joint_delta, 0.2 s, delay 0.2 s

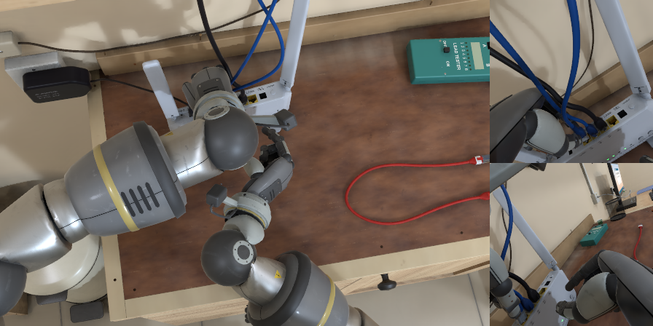R joints 40 25 -37 120 -34 -91 137, 653 -182 89, 91 14 -39, 15 -99 0, 8, tips 13 24 105, 13 54 106, 6 36 62, -8 34 55, -18 33 50. L joints 104 -2 -88 73 42 -82 88, 709 -139 112, 11 -7 -99, -98 -17 -10, 0, tips 9 -32 104, 14 -46 105, 5 -38 53, -8 -36 47, -18 -35 42. Torso joints 194. Camera 366 -114 916, 29 -5 -96, -17 -99 0

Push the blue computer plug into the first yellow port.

R500500500500500500500499t501501500i500500499m500500499r500500499l500500500 L500497501496501502498500t505483493i502519491m500500500r500500500l500500500
